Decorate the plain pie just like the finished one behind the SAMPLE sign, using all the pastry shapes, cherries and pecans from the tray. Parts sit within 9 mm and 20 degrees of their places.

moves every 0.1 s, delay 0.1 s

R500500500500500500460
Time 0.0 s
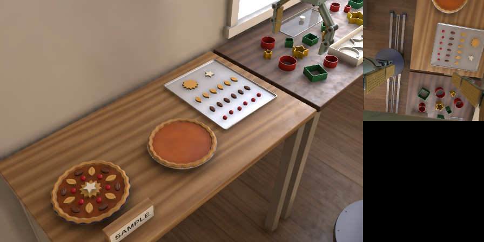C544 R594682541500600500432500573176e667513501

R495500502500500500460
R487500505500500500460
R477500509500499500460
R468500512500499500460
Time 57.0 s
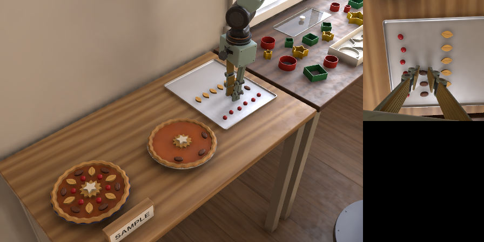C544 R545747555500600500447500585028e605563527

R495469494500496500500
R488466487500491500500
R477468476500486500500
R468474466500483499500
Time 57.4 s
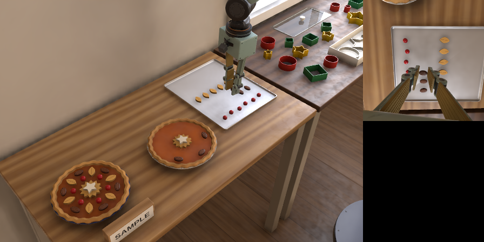C544 R542734551499600500440499580028e608556520

R462484459500482499500
R460491456499481499500
R460497456499481500500
R459500456499481501500
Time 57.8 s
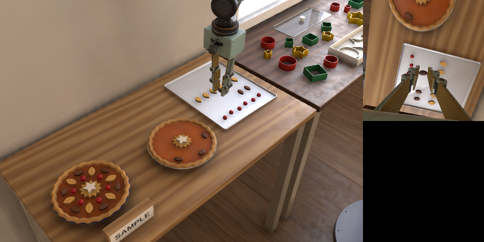C544 R527728534501600501421500561028e602558508

R459501456499481501500
R459503456499482501500
R460505458499482501500
R464507461499482502500
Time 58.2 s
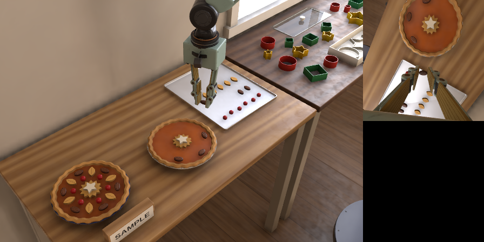C544 R510728516501600501408501538028e593565496

R470510468499483502500
R477512475499486502500
R486513485499490502500
R494511494499494502500
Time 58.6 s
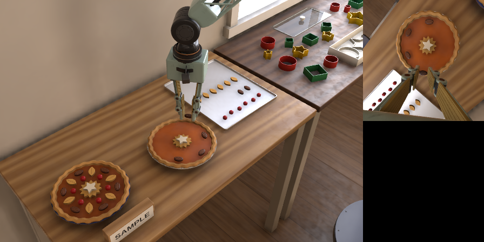C544 R499732503501600501401501517028e587572490

R499506499
R500502500
hold
hold
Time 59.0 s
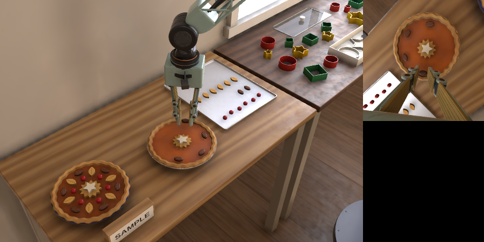C544 R498734503500600500401500513028e587572490

R500505500
R500509500
R500512500
R500511500
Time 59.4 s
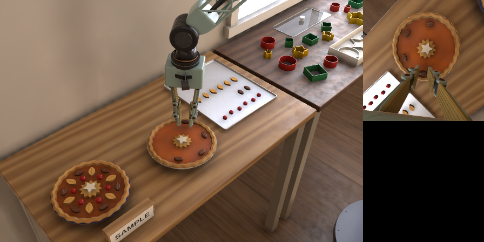C544 R498737503500600500401500513028e586574490

R500507500
R500505500500500500506
hold
hold
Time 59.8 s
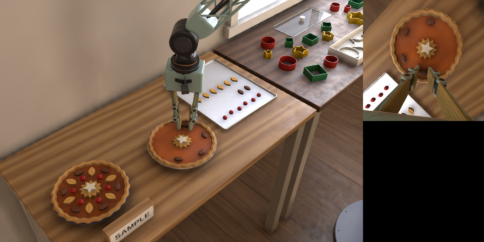C544 R498740503500600500401500513028e585575490

hold
hold
hold
R500491500
R502482502
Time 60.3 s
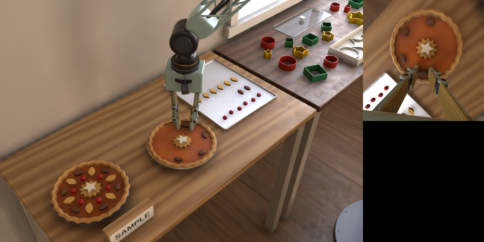C544 R498739503500600500401500513035e585575490

R510476510500503500500
R520477520500507500508
R530482532500511499500
R537488539500513499500
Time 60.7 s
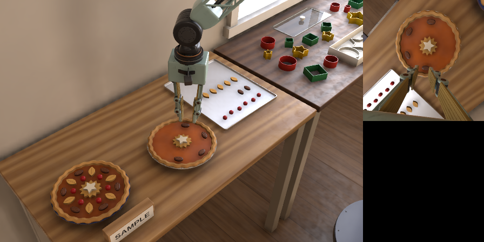C544 R504730508499600500402499520034e592566494

R540495542499513499500
R541497543499513499500
R541498543500514499500
R541499543501514498500
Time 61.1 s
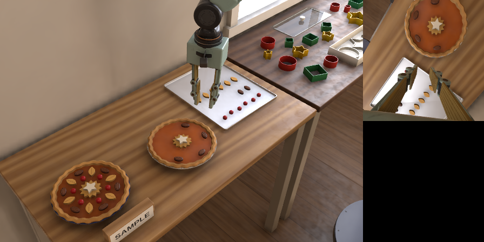C544 R520728526498600499408499538042e602558506

R541500543501514498500
R540501543501513498500
R541503542500513498500
R540505542501513498500
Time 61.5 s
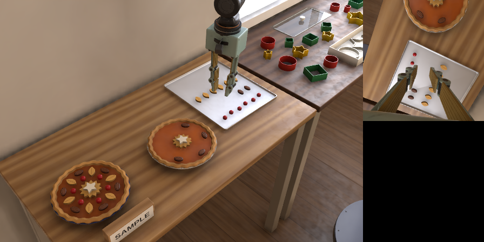C544 R536728543498600499417499555042e610553517

R538511540501514498500
R535515536501514499500
R526520528501512499500
R518522519501510499500
